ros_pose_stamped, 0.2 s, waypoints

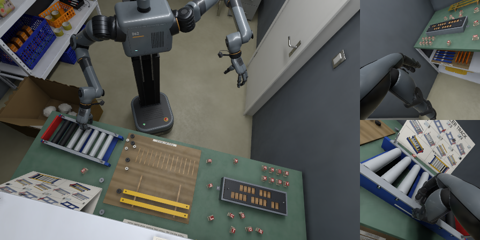R 367 -457 73, 3 -5 -100, 81 -58 6, 21, tips 16 29 123, 25 66 124, 6 66 125, -13 42 61. L 399 442 324, 0 0 -100, -90 -43 0, 96, tips 17 13 122, 29 -106 123, 6 -107 125, -18 -107 121. Base. Camera 951 -139 1178, -39 20 -90, 29 95 9
right_pose: {position: {x: 0.3674, y: -0.4565, z: 0.0727}, orientation: {x: 0.889, y: 0.458, z: 0.004, w: 0.031}}
right_gripper: {position: 0.0205}
right_thumb: {thumb_x: 0.0164, thumb_y: 0.0287, thumb_z: 0.1234}
right_index: {index_x: 0.0252, index_y: 0.0658, index_z: 0.1245}
right_middle: {middle_x: 0.0056, middle_y: 0.0656, middle_z: 0.1249}
right_ring: {ring_x: -0.0134, ring_y: 0.0419, ring_z: 0.0611}
left_pose: {position: {x: 0.3993, y: 0.4420, z: 0.3242}, orientation: {x: -0.846, y: 0.533, z: -0.001, w: 0.000}}
left_gripper: {position: 0.0960}
left_thumb: {thumb_x: 0.0169, thumb_y: 0.0126, thumb_z: 0.1220}
left_index: {index_x: 0.0291, index_y: -0.1060, index_z: 0.1235}
left_middle: {middle_x: 0.0056, middle_y: -0.1069, middle_z: 0.1246}
left_ring: {ring_x: -0.0180, ring_y: -0.1070, ring_z: 0.1210}
base: {forward: 0.0000, left: 0.0000, turn_left: 0.000}

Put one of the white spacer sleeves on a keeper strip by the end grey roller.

right_pose: {position: {x: 0.3674, y: -0.4565, z: 0.0806}, orientation: {x: 0.889, y: 0.458, z: 0.003, w: 0.031}}
right_gripper: {position: 0.0208}
right_thumb: {thumb_x: 0.0166, thumb_y: 0.0287, thumb_z: 0.1234}
right_index: {index_x: 0.0250, index_y: 0.0667, index_z: 0.1246}
right_middle: {middle_x: 0.0056, middle_y: 0.0663, middle_z: 0.1250}
right_ring: {ring_x: -0.0134, ring_y: 0.0409, ring_z: 0.0661}
left_pose: {position: {x: 0.3992, y: 0.4420, z: 0.3244}, orientation: {x: -0.846, y: 0.533, z: -0.001, w: 0.000}}
